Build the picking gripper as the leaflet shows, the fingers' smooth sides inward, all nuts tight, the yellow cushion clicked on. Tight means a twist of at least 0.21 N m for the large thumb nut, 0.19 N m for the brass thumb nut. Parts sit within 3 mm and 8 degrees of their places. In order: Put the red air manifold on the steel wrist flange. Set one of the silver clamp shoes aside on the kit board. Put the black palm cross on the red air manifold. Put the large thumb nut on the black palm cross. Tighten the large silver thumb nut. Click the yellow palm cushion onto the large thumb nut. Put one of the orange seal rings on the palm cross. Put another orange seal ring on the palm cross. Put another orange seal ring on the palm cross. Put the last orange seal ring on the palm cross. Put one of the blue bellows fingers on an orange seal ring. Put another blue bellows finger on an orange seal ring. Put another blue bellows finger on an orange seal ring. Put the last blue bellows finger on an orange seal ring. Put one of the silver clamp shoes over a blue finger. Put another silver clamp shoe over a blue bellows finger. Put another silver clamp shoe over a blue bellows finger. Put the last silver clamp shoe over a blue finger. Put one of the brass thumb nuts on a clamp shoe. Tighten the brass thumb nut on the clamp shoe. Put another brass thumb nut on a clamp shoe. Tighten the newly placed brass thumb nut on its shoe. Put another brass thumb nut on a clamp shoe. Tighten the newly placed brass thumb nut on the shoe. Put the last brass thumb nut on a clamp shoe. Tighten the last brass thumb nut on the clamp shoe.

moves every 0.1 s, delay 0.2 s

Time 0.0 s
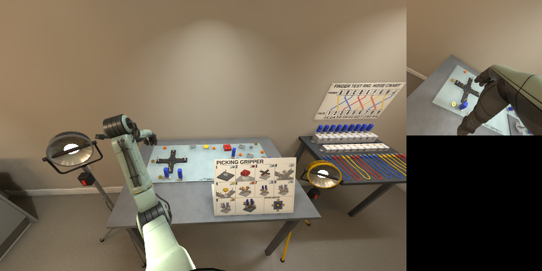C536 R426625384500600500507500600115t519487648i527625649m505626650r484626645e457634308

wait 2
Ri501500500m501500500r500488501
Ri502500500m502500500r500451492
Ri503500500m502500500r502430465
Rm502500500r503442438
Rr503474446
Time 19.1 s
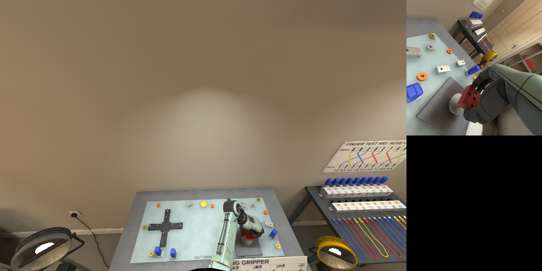C536 R565737335501598478600500504051t520520649i531590650m509590650r486551567e507670261

R500505499
R500505500
R500505500
R500504500
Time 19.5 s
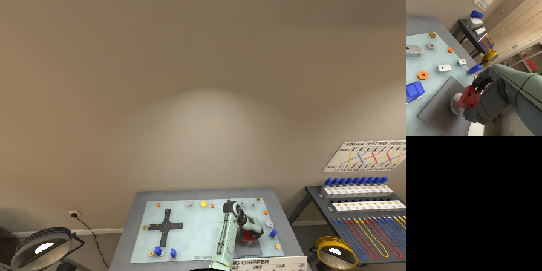C536 R565740335501598478600500504051t520520649i531590650m509590650r486551567e507670261

R499505500
R499505500
R500504500
R500504500
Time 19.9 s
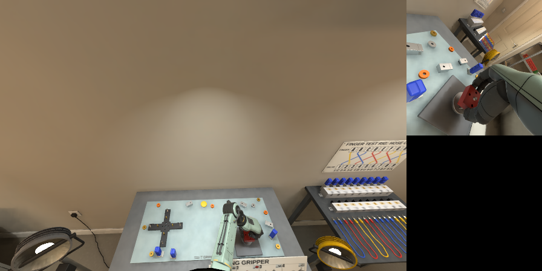C536 R565742335501598478600500504051t520520649i531590650m509590650r486551567e507670262

R500505500
R500505500
R500504500
R500505500
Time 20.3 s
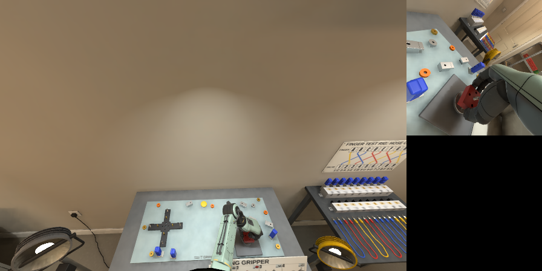C536 R565744335501598478600500504051t520520649i531590650m509590650r486551567e507670262

R500505500
R500505500
R500504500
R500504500
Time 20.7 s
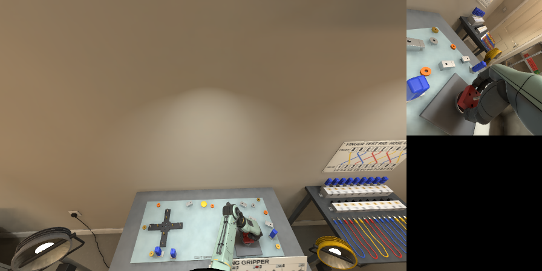C536 R565747335501598478600500504051t520520649i531590650m509590650r486551567e507670263

R500505500
R500505500
R500504500
hold
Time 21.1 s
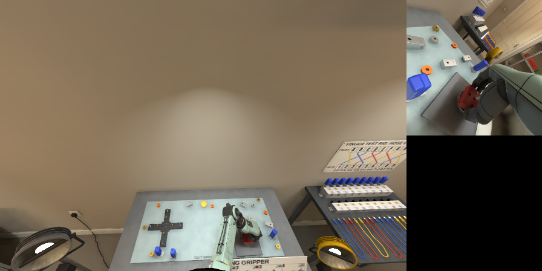C536 R565749335501598478600500504051t520520649i531590650m509590650r486551567e507670263

hold
Rt501512498i500494499m499494498
R500500500t500502500i500499500m500499500
Rt500499500i500501500m500501500
R500499500
Rt500499500i500501500m500501500
R500497500i500501500m500501500
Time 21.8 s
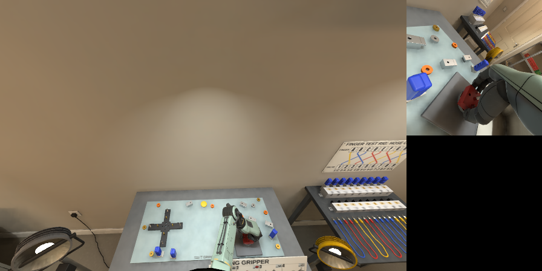C536 R565750335501598478600500504054t520518649i531591650m508591650r486551567e507670263

R500491500t500496500i500504500m500504500
R499485500t500494500i500508500m500508500r500498505
R499482500t500494500i500508500m500508500r500497507
R500482500t500497500r500498509
